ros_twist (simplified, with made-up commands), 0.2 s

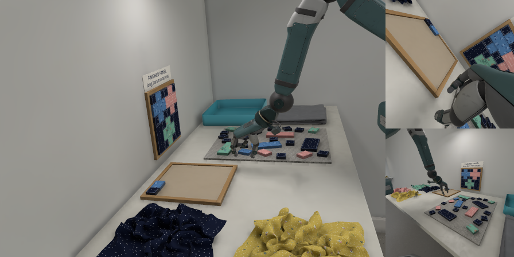R 517 -245 57, 4 -20 -98, 95 -29 10, 27, tips 15 18 125, 15 76 126, 6 43 74. Base. Camera 685 837 518, 0 -95 -30, -99 3 -10

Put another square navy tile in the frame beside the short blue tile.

twist: {linear: {x: -0.229, y: -0.067, z: -0.001}, angular: {x: -0.19, y: 0.20, z: -0.06}}
gripper: {position: 0.027}
thumb: {thumb_x: 0.000, thumb_y: 0.000, thumb_z: 0.000}
index: {index_x: 0.000, index_y: 0.000, index_z: 0.000}
middle: {middle_x: 0.000, middle_y: 0.000, middle_z: 0.000}
cmd_vel: {linear: {x: 0.000, y: 0.000}, angular: {z: 0.00}}
